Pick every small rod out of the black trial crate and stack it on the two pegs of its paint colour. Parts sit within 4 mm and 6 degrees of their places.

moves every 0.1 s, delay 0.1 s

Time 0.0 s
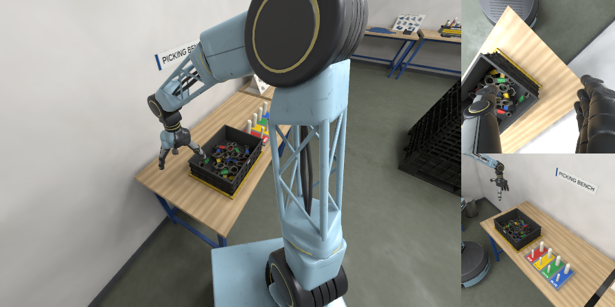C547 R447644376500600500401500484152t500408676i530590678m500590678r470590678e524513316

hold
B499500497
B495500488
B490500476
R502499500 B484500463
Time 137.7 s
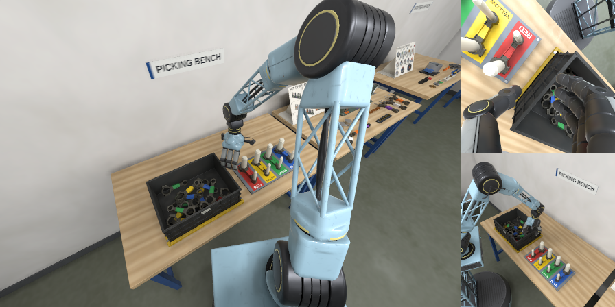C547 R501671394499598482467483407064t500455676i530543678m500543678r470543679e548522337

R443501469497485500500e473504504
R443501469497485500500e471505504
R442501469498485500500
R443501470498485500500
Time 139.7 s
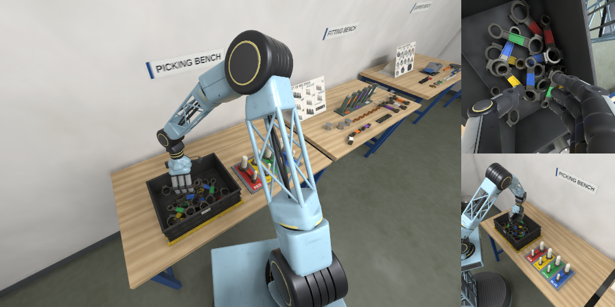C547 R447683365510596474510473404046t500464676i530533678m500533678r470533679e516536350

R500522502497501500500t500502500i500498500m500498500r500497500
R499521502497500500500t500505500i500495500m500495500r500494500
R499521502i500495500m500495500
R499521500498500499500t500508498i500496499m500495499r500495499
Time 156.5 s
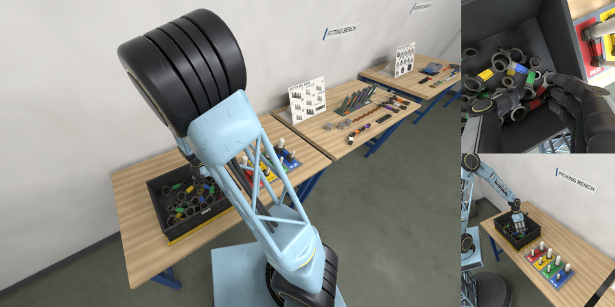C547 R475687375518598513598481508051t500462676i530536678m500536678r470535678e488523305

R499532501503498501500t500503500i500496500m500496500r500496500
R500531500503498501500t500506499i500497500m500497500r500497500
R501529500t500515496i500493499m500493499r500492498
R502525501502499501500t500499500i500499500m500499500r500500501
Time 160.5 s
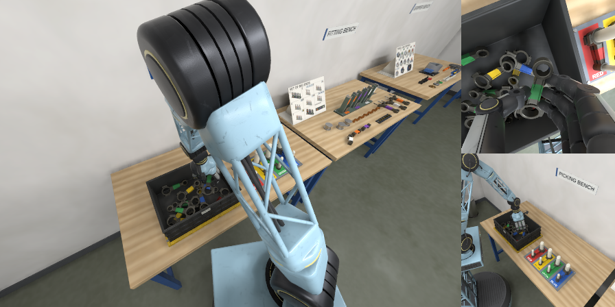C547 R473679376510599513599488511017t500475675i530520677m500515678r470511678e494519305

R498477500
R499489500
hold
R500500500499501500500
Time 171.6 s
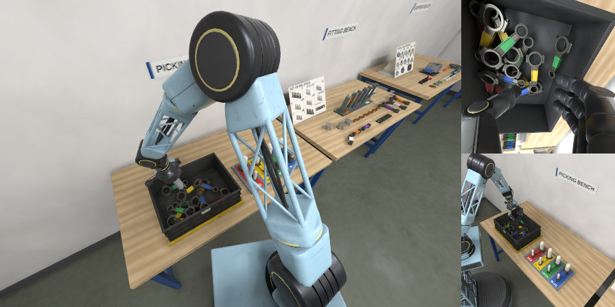C547 R436677369509597523436488576065t500455676i530542678m500543678r470543678e504524326

hold
R502508502t500502500i500498500m500498500r500498500
R504517504501500500500t500506500i500494500m500494500r500494500
R506524505502500500500t500509500i500491500m500491500r500491500
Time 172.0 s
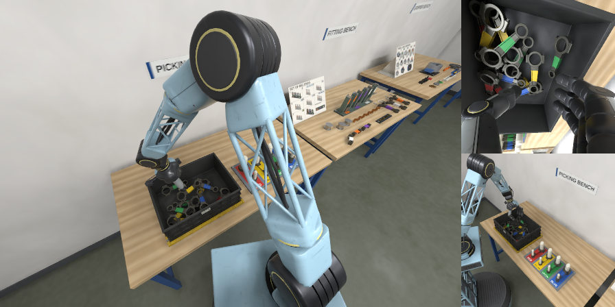C547 R436678369509597523436488575065t500455676i530542678m500543678r470543678e503525327

R506524504503500500500t500511500i500489500m500489500r500489500
R507524505503500499500t500504500i500499500m500498500r500498500
R507524505503500499500t500507499i500497500m500497500r500497500
R506525506t500501500
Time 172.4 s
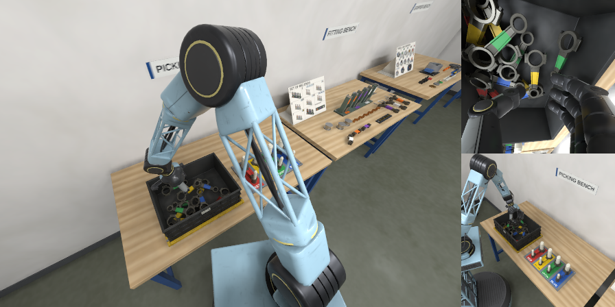C547 R439687371510596526435486575046t500464676i530533678m500533678r470533678e498529329

R506523505503500500500t500504500i500495500m500495500r500495500
R506523505t500504500i500495500m500495500
R505523504502500500500i500498500m500498500r500498500
R505522505502500499500t500514496i500493498m500493498r500493498
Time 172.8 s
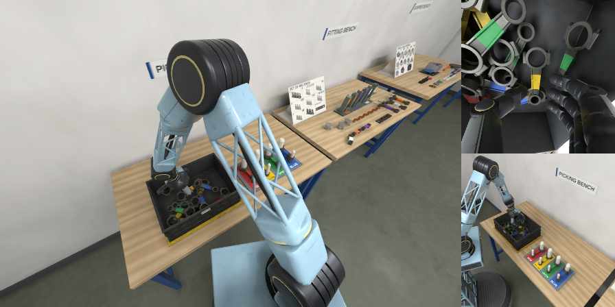C547 R441698374510595529436484575039t500468675i530529678m500530678r470530678e491533330

R504520504t500501500i500499500m500499500r500498500e486512505
R503518503t500505499i500497500m500497500r500497500e489512506
R503516504t500495502i500502501m500502501r500502501e490510505
R501510502e493507503
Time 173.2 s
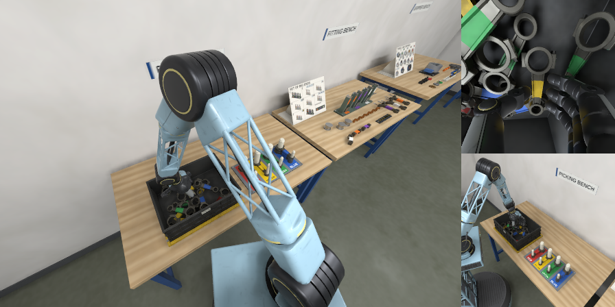C547 R443706376511595531436483575029t500474674i530526677m500527677r470527677e485539333

Re497503501
R500500500
hold
hold
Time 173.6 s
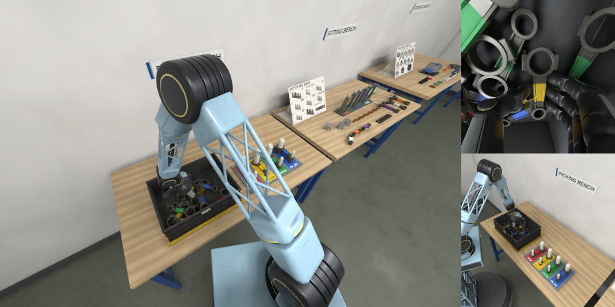C547 R443709376511594531435483575033t500471676i530527678m500528678r470528678e484540334

hold
R500501502
R499502503t500501500i500499500m500499500r500499500
Rt500505500i500495500m500495500r500496500
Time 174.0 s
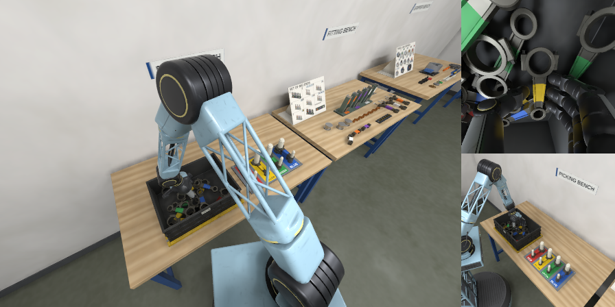C547 R443709377511594531435483574034t500471676i530527678m500528678r470528678e483541334

hold
Rt500505500i500495500m500495500r500496500
Rt500505500i500495500m500495500r500496500
Rt500504500i500495500m500495500r500496500
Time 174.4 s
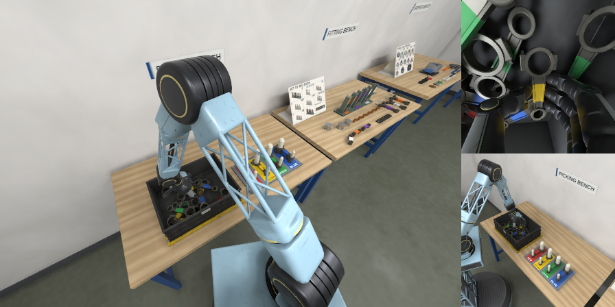C547 R443710377511594531435483574024t500476676i530522678m500522678r470524678e483541334

Rt500504500i500501500m500495500r500495500
Rt500499500i500501500m500501500r500495500
Rr500495500
Rt500506498i500496499m500496499r500498499
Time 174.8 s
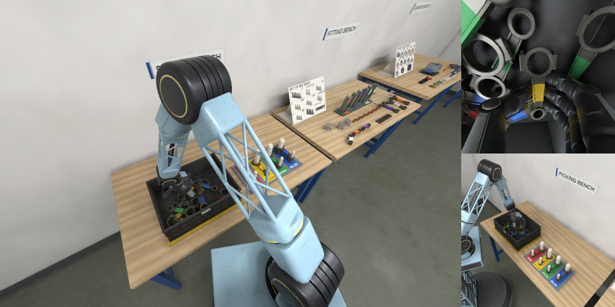C547 R443710377511594531435483574022t500477676i530522678m500521679r470520678e483541334

Rt500517494i500490497m500490497r500494497
Rt500526489i500486495m500486495r500489495
R500498500t500526488i500486495m500485495r500487495
R500491500i500486495
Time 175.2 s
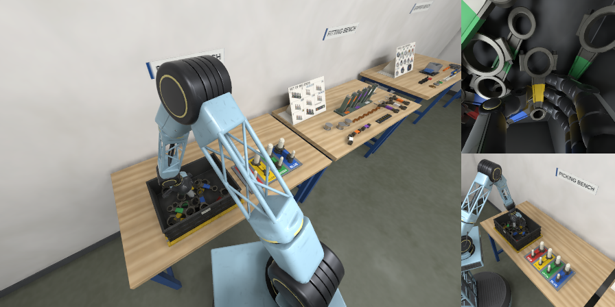C547 R443710377511594531435483574017t500479675i530520678m500520678r470519677e483541334

R500482500
R501471500499500501500
R501462499498500501500
R503453499496500502500
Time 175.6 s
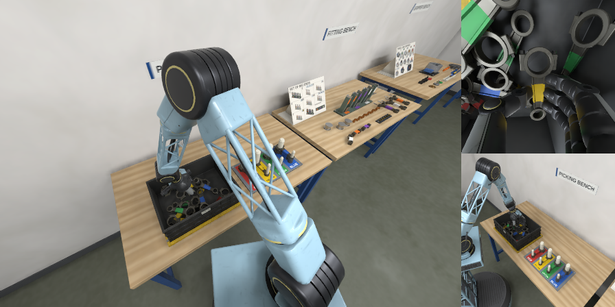C547 R443702377511595530435483574017t500479675i530520678m500519678r470519677e488537332

R504447497494500502500
R505446497493500502500e548474495
R504449498493500502500e543478494
R503459499495501502500e533484493
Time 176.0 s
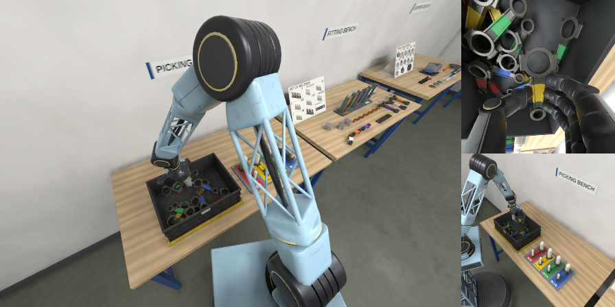C547 R444681375508597524436487575017t500479675i530520678m500519678r470519677e504526329

R502470499496501501500e522489493
R501484499
R500493500
hold
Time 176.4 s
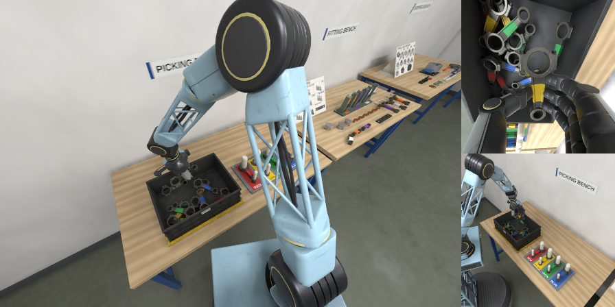C547 R445671375507598519436489576017t500479675i530520678m500519678r470519677e514521326

R501499501
hold
R500499500
hold
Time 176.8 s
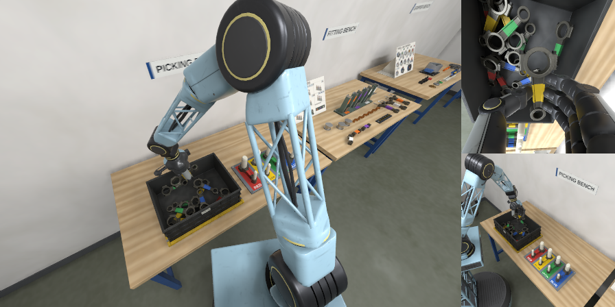C547 R445671375507598519436490577017t500479675i530520678m500519678r470519677e514521326

R500499499
R502499500
R511499504499503502500
R523499509499508503500
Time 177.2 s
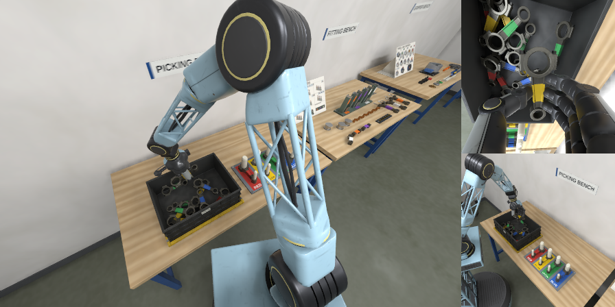C547 R446671375507598519437490577017t500479675i530520678m500519678r470519677e514521326

R538499516499514503500
R549498520499518503500
R556500523499522504500
R560500524500526504500
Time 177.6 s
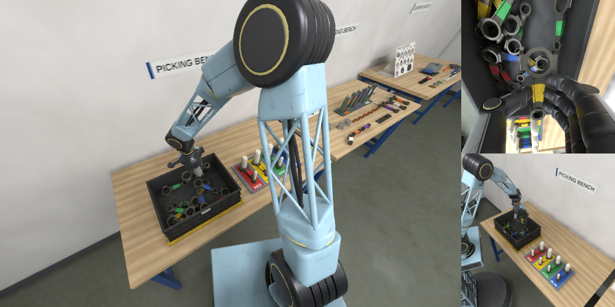C547 R462671382506598516454488588017t500479675i530520678m500519678r470519677e521518325

R560501524500530504500
R559502524500532503500e520498502
R559503525501532503500
R560503525501532503500
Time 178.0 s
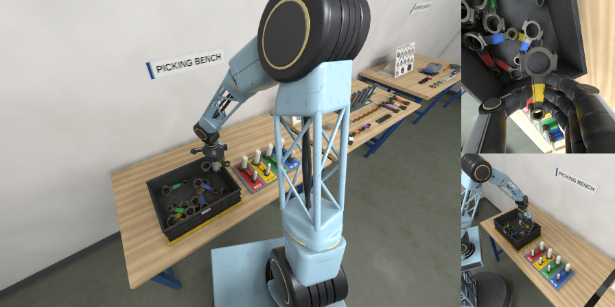C547 R486672392507599513496487599017t500479675i530520678m500519678r470519677e530516325

R559502524502533502500
R559502524502533502500
R559502524502533502500
R560502524502532502500
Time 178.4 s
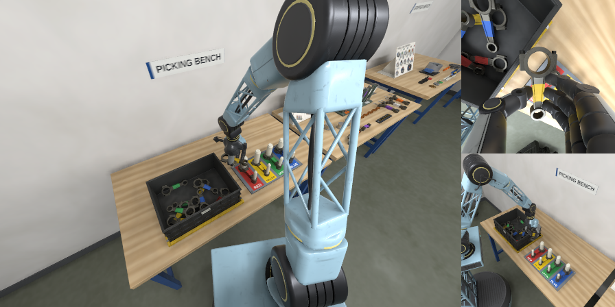C547 R511673402509599511542486590017t500479675i530520678m500519678r470519677e536516326

R559503524503531501500
R556505524503529500500e512507513
R552509521502524500500
R548512520502519500500
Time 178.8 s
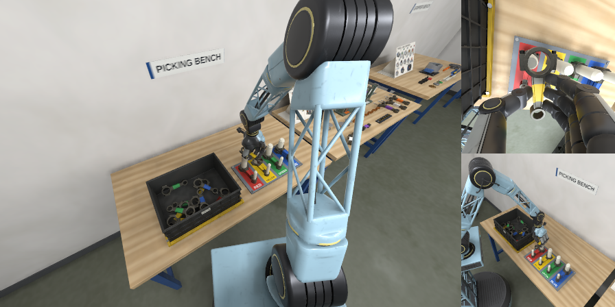C547 R534675412512599509576485563017t500479675i530520678m500519678r470519677e541518331

R540513516502512500500
R530512513501507500500
R518508507
R507503503501501499500
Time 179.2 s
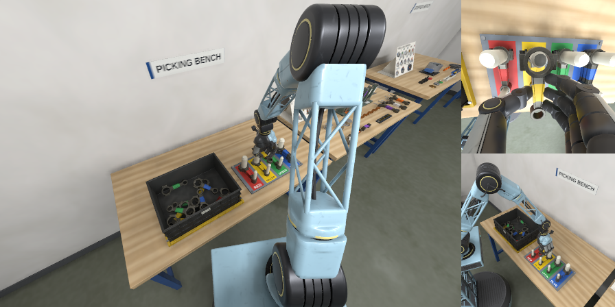C547 R549681419513599508585485550017t500479675i530520678m500519678r470519677e546523338

hold
Rr500489496
hold
hold
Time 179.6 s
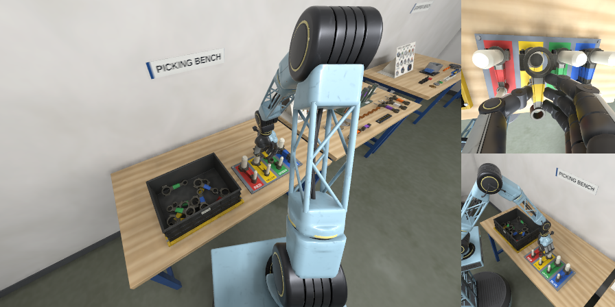C547 R550681419514599509585484549017t500479675i530520678m500519678r470519677e545523339

hold
hold
hold
R498504500
R497509501500500499500
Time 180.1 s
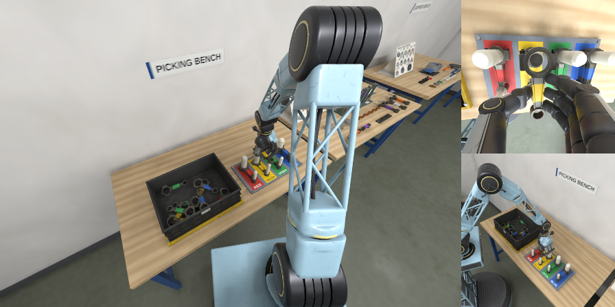C547 R550681419514599509585483549017t500479675i530520678m500519678r470519677e545523339

R497513501
R499514501
R500516500
R500520500
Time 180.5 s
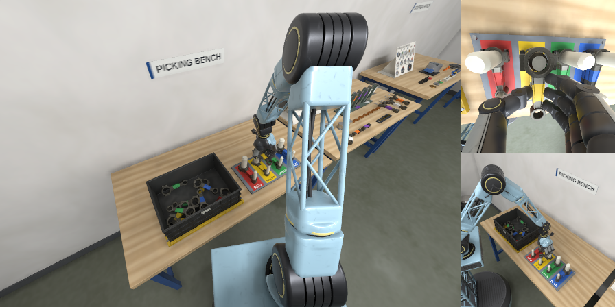C547 R550687419515598509585483549017t500479675i530520678m500519678r470519677e543526343

R499526500
R499531500
R499533500
R499531500501500500500
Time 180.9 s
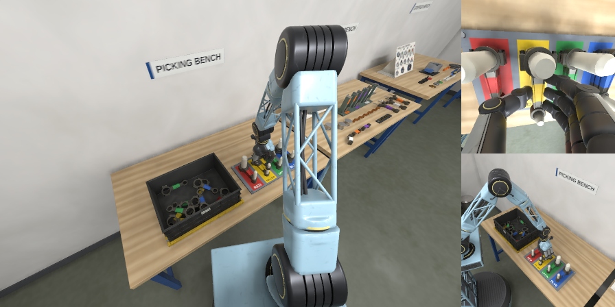C547 R549699419515599508585483549017t500479675i530520678m500519678r470519677e541532350

R499524500e496515516
R499519500t500519492i500489497m500489496r500492498
R499510500t500507498i500496499m500496499r500497499
R499503500500500500500t500499500i500501500m500501500r500501500
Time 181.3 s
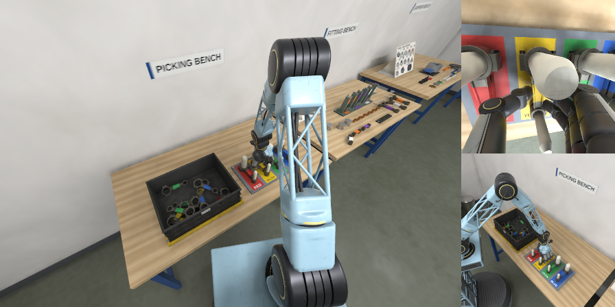C547 R549709419515598509585482549017t500479675i530520678m500519678r470519677e539538357

hold
Rt500499500
Rt500499500i500500499m500500499r500500499
Rt500498500i500502500m500502500r500502500
hold
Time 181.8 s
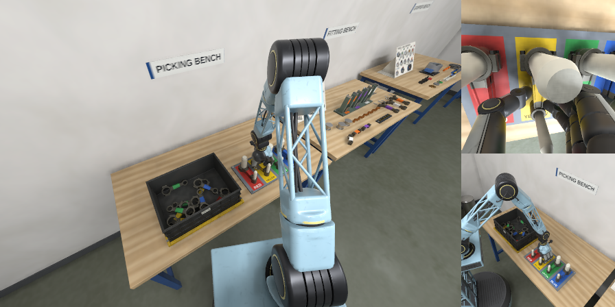C547 R549709419515598509585482549022t500477676i530523678m500522678r470522677e539539358

Ri500501500m500501500
hold
R501500500r500499500
Rt500499500m500501500r500501500
R501500500
Rt500499500
hold
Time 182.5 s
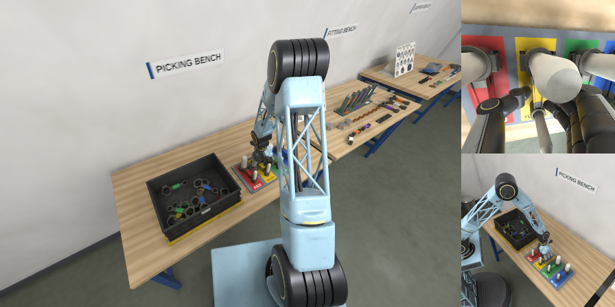C547 R549709419515598509585482549026t500475676i530524678m500524678r470523678e539539358

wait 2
R499488500
R499475500
R500460499
R501451499
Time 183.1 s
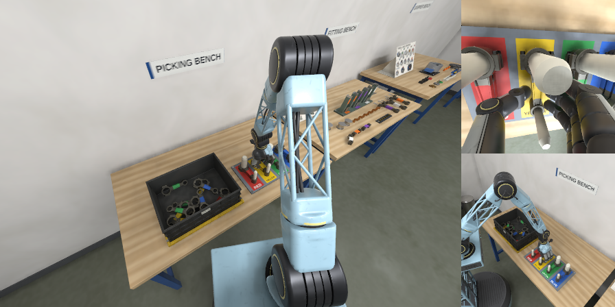C547 R549704419515598509585482549026t500474676i530524678m500524678r470523678e540536355

R501444500
R499443499e511472463
R490447495500498501500e509474462
R478454490500494502500t500498500i500502500m500501500r500502501
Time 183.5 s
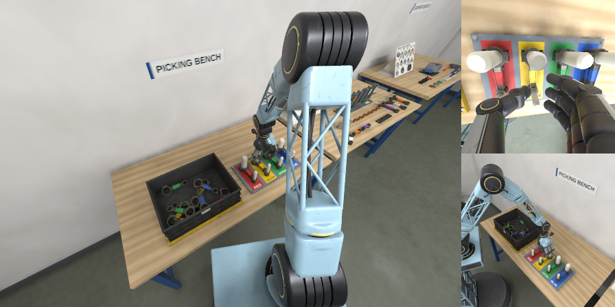C547 R549683419515598509585482549026t500474676i530524678m500524678r470523678e544524341

R462471482501489503500t500495500i500505500m500505500r500505501
R449489476501486504500t500491500i500508500m500508500r500509500
R442500473501485504500t500489500i500510500m500510500r500511500
R442500473501485504500t500488500i500511500m500511500r500511500
